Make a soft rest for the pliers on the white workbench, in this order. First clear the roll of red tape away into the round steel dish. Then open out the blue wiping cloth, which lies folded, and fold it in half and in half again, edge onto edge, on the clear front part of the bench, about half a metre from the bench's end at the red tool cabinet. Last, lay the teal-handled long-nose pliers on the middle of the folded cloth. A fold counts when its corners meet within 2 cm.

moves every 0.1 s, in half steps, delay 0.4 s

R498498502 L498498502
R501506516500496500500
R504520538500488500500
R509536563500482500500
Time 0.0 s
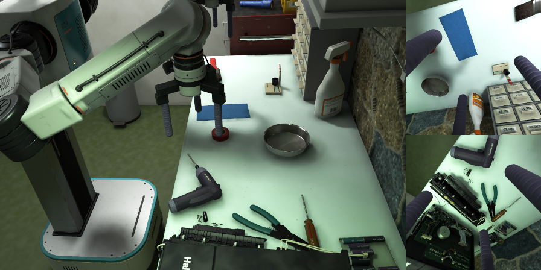C537 R486625429500600500509500600116e399596400 L501624565500600500509500600116e424518612

R511548581500476500500
R513554593500472498500
R514558597500470498500
R514558597500470500500
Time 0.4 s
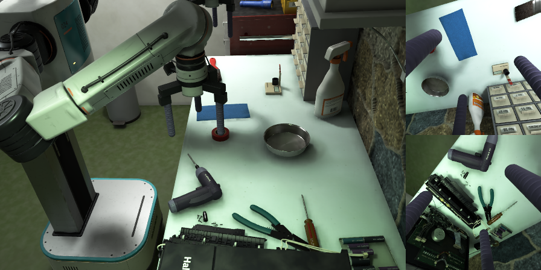C537 R488630437500600500501500600116e402598401 L501624565500600500509500600116e425518611

R516558597500470500500
R516558597500470500500
R514558597502470498500
R514560597502470498500e552542546
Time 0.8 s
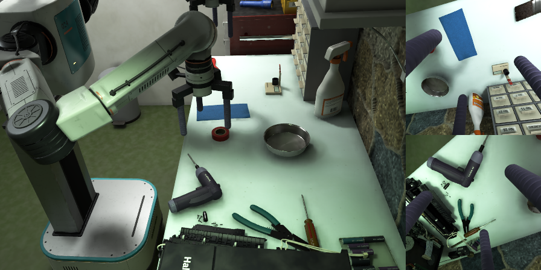C537 R491643457500600500479500598116e412604406 L501624565500600500509500600116e425518611

R514558597500470500500e553542552
R516558597500470500500
R514560597502470498497
R514564587502472498500
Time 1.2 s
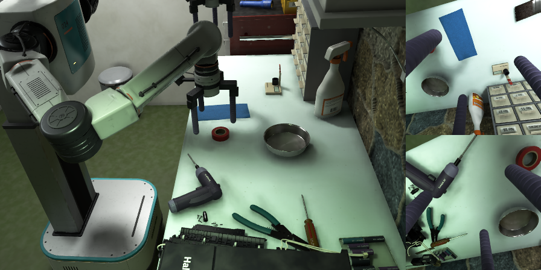C537 R495657478500600500457500590116e423612414 L501624565500600500509500600116e424518611

R511566577500472498494
R509568567500474498500
R508568560502476500500
R507560543502482500500
